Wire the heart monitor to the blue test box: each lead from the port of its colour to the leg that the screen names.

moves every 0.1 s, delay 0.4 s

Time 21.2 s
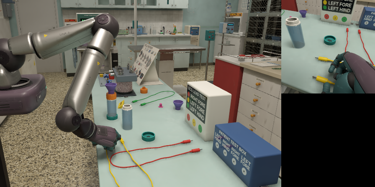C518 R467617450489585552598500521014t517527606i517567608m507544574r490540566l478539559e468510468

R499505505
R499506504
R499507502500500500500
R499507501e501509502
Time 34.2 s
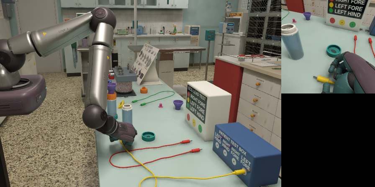C518 R482618460484585551595500531012t517528606i517566608m507543574r490540566l478539560e466505472

Rt501502500i501495500
R499501500t501502500i501496500
Rt500503500
Rt500500499
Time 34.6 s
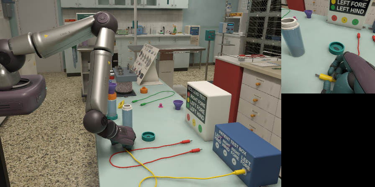C518 R482622461484584551595500531006t517532607i518562608m507544574r490540566l479539560e467507472

Rt500503498i500495498m500500498r500500498l500501498
Rt501507496i501492496m500500497r500500497l500500497
Ri501492496m500500497r500500497
R500495499t501513494i502488493m500500497r500500497l501500497
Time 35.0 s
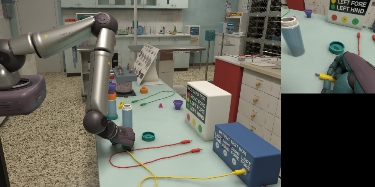C518 R482622461484585551595500531003t518533607i519558608m507544574r490540566l479539560e467508472

R503486500500502500500t502518490i504483489m500500497r500500497
R512475501500508500500m500500497r500500497l501501498
R526465504499518500500m500500497r500500497l500500498e482462515
R541463511499529501500t503516491i503485490m500500497l500500498e474455524
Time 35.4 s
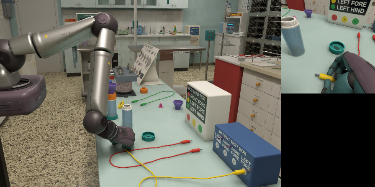C518 R482622461484585551595500531001t518534606i519556607m507544571r490540563l479539557e467508472

R552466522498539502500t502514493i503486492m500500497r500501497l500500498e465454536
R559475532499542503500t502513493i503487492m500500497l500501498e463461540
R564485538500539503500t502512494i503488493m500500497e468474538
R569494540501535503500i502489493m500501498r499501499l500501499e476488533
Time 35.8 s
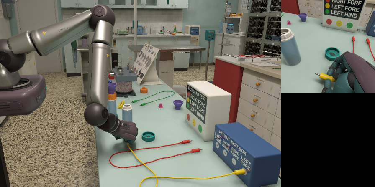C518 R489613462491585552599500516000t517535606i519556608m507544567r490540559l479539554e463498475

R573499539501533503500t501511495i502489494l500501499e485501529
R571503535502535503500t501510495i502490494r500501499e489510530
R565505529502539503500r500501499e490519536
R551508522503544503500t502509495i500491495e485529547
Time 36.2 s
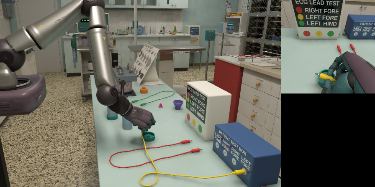C518 R507607471509585551598503478001t517535606i518556608m507544564r490541557l479540552e454489484

R536509515503548502500r500501499
R522510509503550501500
R513510504502548500500t502508496i502492495
R510510502502541500500
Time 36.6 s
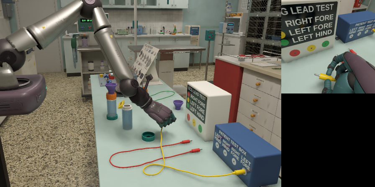C518 R530608481525585547582507443001t517534606i521556608m507545563r490542556l478541551e450490493

R510510502501529500500
R509508502501518500500
R506505501
hold
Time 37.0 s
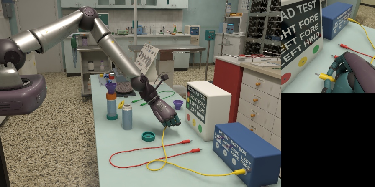C518 R538611483544584531542511410001t518534606i519556608m507545563r490543556l478541551e444502510

hold
hold
hold
hold
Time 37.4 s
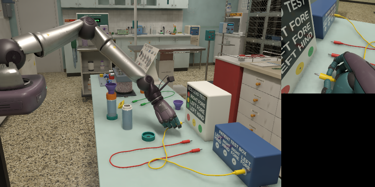C518 R541614483550584522523512403001t518534606i519556608m507545563r490543556l478541551e441512516

R499499498
hold
R500499498
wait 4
R505499500499501503500
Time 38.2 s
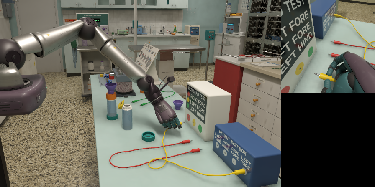C518 R541614483550584522523512403001t518534606i519556608m507545563r490543556l478541551e441512516

R512499502499502506500
R519499504498503508500
R522499504499504509500
R520498504499503507500
R517498503500502505500
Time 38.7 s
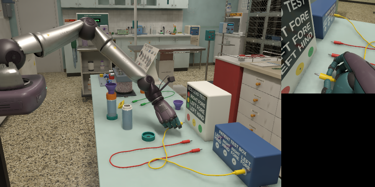C518 R542614483549584522522512403001t518534606i519556608m507545563r490543556l478541551e442512516

R513499502
R510499501500500501500t501512494i501489493
R509499502t503519489i503482488m500500501r500500501l500500501
R508498502t504523485i505479484
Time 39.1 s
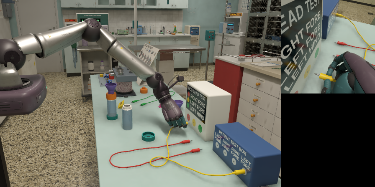C518 R548614484542589519518512402001t518534606i519556608m507545563r490543556l478541551e448514511

R509497503t504524484m499500500
R511497502i506478483m500500499r499500499
R512497503l500500499
R512497503
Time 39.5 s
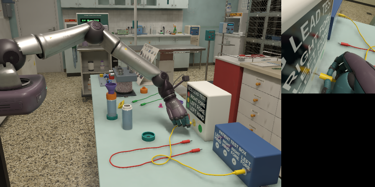C518 R552614485540590518517512402001t517534606i519556608m507545563r490543556l478541551e450516509

hold
hold
hold
hold
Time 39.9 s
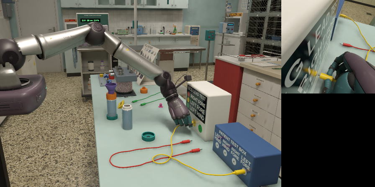C518 R554614486540590518517512402001t516535606i518556608m507545563r490543556l478541551e452518507

R500498500
R496499498
R495499497
hold
R496499498
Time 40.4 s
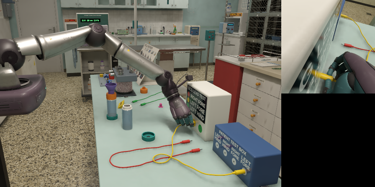C518 R555614486540590518516512402000t516535606i518556608m507545563r489542556l478541551e452519507

hold
R497499498
hold
hold
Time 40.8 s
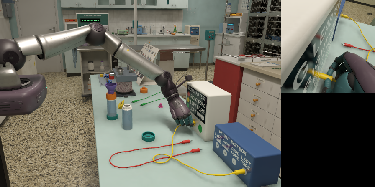C518 R555614486540590518517512402001t518535606i518556608m507545563r489542556l478541551e452518507

R498499498t502516490i504484489
R499499498t500504498i501496498
Rt500498500i500501500
Rt500496501i499504500
R499498499t500494500i499508500m500500501r500500501l500500501
R499496499t500494500i499508499m500499505r500500503l501499504
R496488498t500498499i500505499m500500506r500499503l501499503
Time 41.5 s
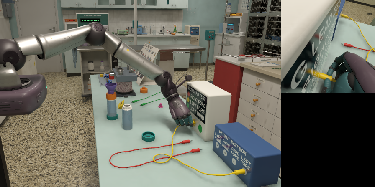C518 R555614486540590518517512402001t518535606i518556608m507545563r489542556l478541551e452517507

R492481494t499498499i499504499m500500506r500498506l501498505
R485479479498497497500t499499500m499500506r500500504l500500503
R480482462497494495500t500501500i500499500m499499506r500499506l501499505
R476493442495492492500t501506499i501494499m500499503r500499503l501500503
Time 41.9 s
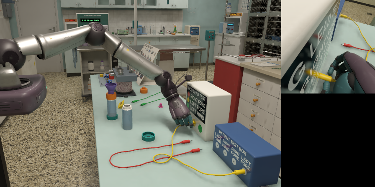C518 R555613486540590518517512402011t518528607i518564608m507545564r490542557l478541552e452517507

R475503433494491491500t501509497i502491497m500500499r500499501l501500501
R475512437494492491500t500505498i501495498m500500499
R478517450495493492500t499498500i499502500m500500501r500500501l501500500
R485519469497496494500t499492502i498508502l500499501
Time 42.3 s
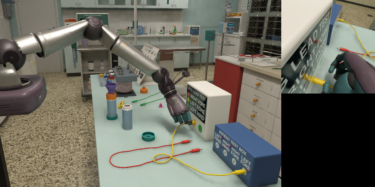C518 R550607479543589518521510403012t517528606i517566608m506544573r490541564l478539558e448509509

R494519484
R499513494l500500501
hold
hold
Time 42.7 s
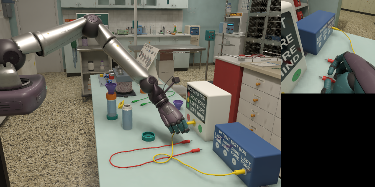C518 R544610462548586517529502404004t518533604i518561606m506544573r490540564l479540558e448510509

hold
hold
R504507502500501500500
R508513505
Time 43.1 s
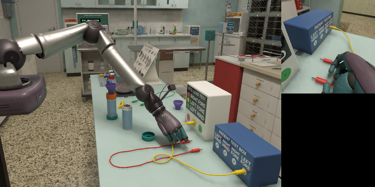C518 R543615458551585516531500405014t517527606i517568607m506544574r490540566l479539560e448515511

R508518505500502500500t500503499i500497499m500500499l500500499
R506517503t500504500i500496500m500500501l501500500
R502512500t500504500i500496500
R501507500t500503501i500496501m500500501
Ri500495500
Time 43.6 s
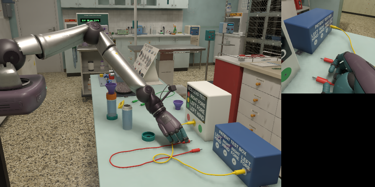C518 R544617459551585516530500405014t517526606i517568607m506544574r490540566l479539560e449518511

R500502499t500502500
R499502499t501502500i501495500
Rt500503500
Rt500503500i500497500
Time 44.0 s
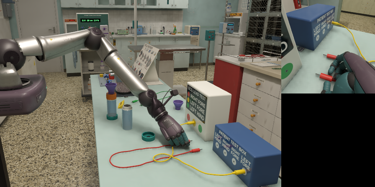C518 R545621460551585515529500404008t517531606i518563608m506543575r490540566l479539560e449523511

Rt500499500i500499500
Rt500502498i500496498m500500499l500500499
Rt500505497i501493497m500500497r500500497l500500498
R500496498t501512494i502488493l500500497
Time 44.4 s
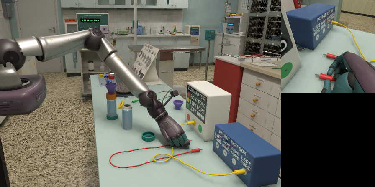C518 R545622460551585515529500404003t518533607i519558608m506543575r490540566l479539560e449523511

R500487497t502519489i504482488m500500497r500500497
R502476489t502520488i504481487m500500497r500500497l501500497
R504465476501501499500t502516491i503485490m500500497r500500497
R506462458501502499500t501511494i502488493m500500497r500500497l501501498
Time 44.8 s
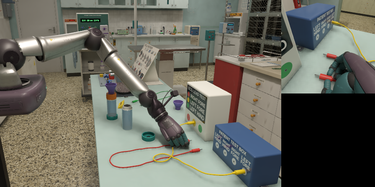C518 R545622460551585515529500404001t517534606i518557608m506543573r490540565l479539559e449523511

R509467440502503499500t501507497i501492496m500500497r500501497l500500498
R514478429501504500500t500506497i499493496m500500497l500500498
R522492425501504500500t501506497i497494496m500500497r500501497l500500498
R528501427500503500500t501505498i500494497m500500497l500501498
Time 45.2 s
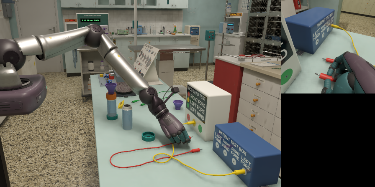C518 R546616457551585515529500404000t518535606i519556608m506543569r490540561l479539555e450518509

R528508429500503500500r500501498
R524510436499502500500m500501498l500501499
R519510446499502500500t500506497i501493496r500502499l500501499
R515510461t500507497m500501499
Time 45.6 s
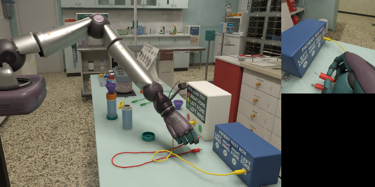C518 R550608438552584514525501403001t517534606i518556608m507543566r490541558l479539553e458509495

R514508476t499505497i501494496l500501500
R511506488t499504498i501495497
R507503496m500500501r499500501
Rl501500501
